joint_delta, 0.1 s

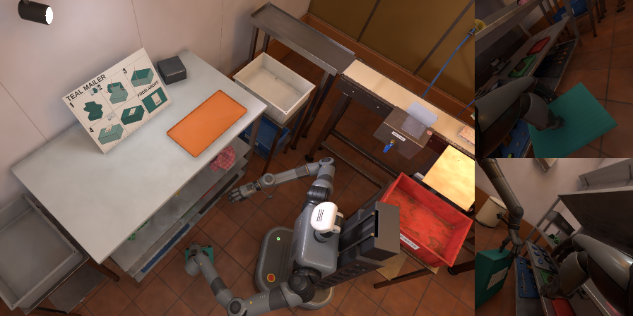R joints -26 65 -11 123 -50 9 98, 453 -200 469, 46 34 -82, 65 49 58, 60, tips 17 8 124, 27 85 125, 6 85 124, -16 86 121. L joints 55 43 -78 76 104 -35 -44, 588 100 269, -6 -4 -100, -36 93 -2, 40, tips 18 -26 126, 27 -82 127, 6 -83 124, -17 -95 122. Torso joints 199. Base. Camera 428 496 2156, 5 -50 -87, -97 -24 9

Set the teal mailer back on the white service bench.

R502502498499500499502500t500500500i500500500m500500500r500500500 L494496504493506499488460t500483492i498521495m500521498r500500500 B500500500
